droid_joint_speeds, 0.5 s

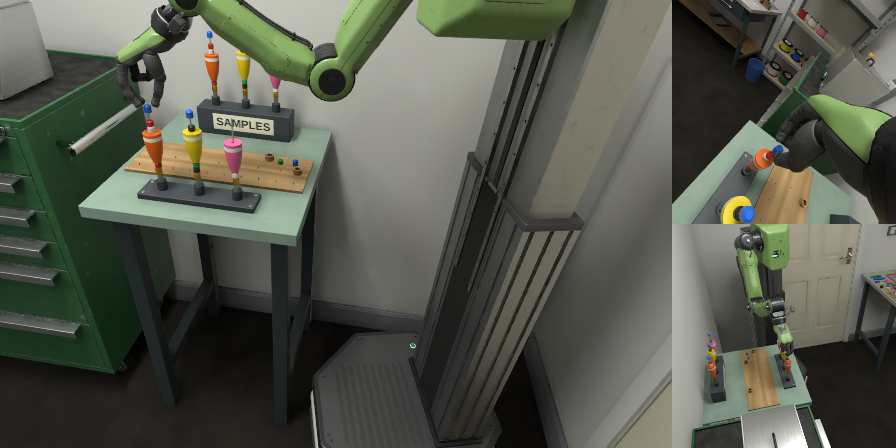R joints 24 5 99 -87 8, 595 -202 209, 0 0 -100, 99 -15 0, 15, tips 15 31 124, 24 62 125, 6 62 125, -10 40 66. Torso joints 852. Base. Camera 360 676 548, -14 -80 -59, -99 13 7

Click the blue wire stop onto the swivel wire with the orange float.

[0.00, 0.00, 0.00, 0.00, 0.00, 0.93, 0.000, 0.010, 0.000, 0.000, -0.006, 0.000, 0.000, -0.011, 0.000, 0.000, 0.000, 0.000, 0.000, 0.000, 0.000, 0.000]
